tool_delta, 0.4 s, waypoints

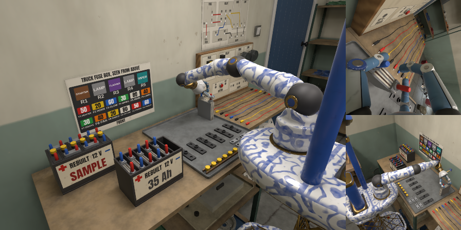R 205 486 1298, 66 50 56, 75 -43 -51, 50, tips 0 -44 145, -2 -1 134, -43 31 145. Base. Camera 666, -2 45 90, 100 4 0

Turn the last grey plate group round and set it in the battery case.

R506504495499500501485t500523494i500500500m525472494 B500500500
